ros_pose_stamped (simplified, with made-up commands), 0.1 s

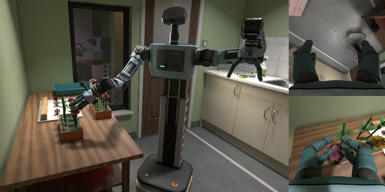R 648 -368 197, 47 -69 -55, -83 -56 0, 17, tips 19 -17 131, 19 16 131, -19 17 131, -19 -17 131. L 404 452 417, 0 0 -100, 0 -100 0, 112, tips 19 66 131, 19 -66 131, -19 -66 131, -19 66 131. Base. Camera 1430 387 578, -88 -38 -29, -40 91 3
right_pose: {position: {x: 0.6484, y: -0.3682, z: 0.1972}, orientation: {x: 0.778, y: -0.413, z: 0.419, w: 0.221}}
right_gripper: {position: 0.0174}
right_thumb: {thumb_x: 0.0186, thumb_y: -0.0171, thumb_z: 0.1310}
right_index: {index_x: 0.0186, index_y: 0.0165, index_z: 0.1308}
right_middle: {middle_x: -0.0186, middle_y: 0.0174, middle_z: 0.1309}
right_ring: {ring_x: -0.0186, ring_y: -0.0174, ring_z: 0.1310}
left_pose: {position: {x: 0.4045, y: 0.4518, z: 0.4175}, orientation: {x: 1.000, y: 0.000, z: 0.000, w: 0.001}}
left_gripper: {position: 0.1117}
left_thumb: {thumb_x: 0.0186, thumb_y: 0.0661, thumb_z: 0.1310}
left_index: {index_x: 0.0186, index_y: -0.0661, index_z: 0.1310}
left_middle: {middle_x: -0.0186, middle_y: -0.0661, middle_z: 0.1310}
left_ring: {ring_x: -0.0186, ring_y: 0.0661, ring_z: 0.1310}
base: {forward: 0.0000, left: 0.0000, turn_left: 0.000}

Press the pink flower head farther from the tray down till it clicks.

right_pose: {position: {x: 0.6487, y: -0.3684, z: 0.1929}, orientation: {x: 0.780, y: -0.412, z: 0.414, w: 0.222}}
right_gripper: {position: 0.0179}
right_thumb: {thumb_x: 0.0186, thumb_y: -0.0173, thumb_z: 0.1311}
right_index: {index_x: 0.0186, index_y: 0.0172, index_z: 0.1310}
right_middle: {middle_x: -0.0186, middle_y: 0.0172, middle_z: 0.1310}
right_ring: {ring_x: -0.0186, ring_y: -0.0170, ring_z: 0.1311}
left_pose: {position: {x: 0.4059, y: 0.4509, z: 0.4173}, orientation: {x: 1.000, y: 0.000, z: -0.001, w: 0.000}}
